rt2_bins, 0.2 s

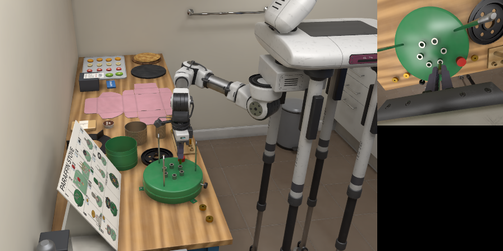R 589 89 914, 0 0 -100, -1 -100 0, 9. Base. Camera 802 1393 1768, -16 -86 -48, -98 18 1

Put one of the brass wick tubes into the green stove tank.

0 128 128 119 128 128 128 255 128 128 128
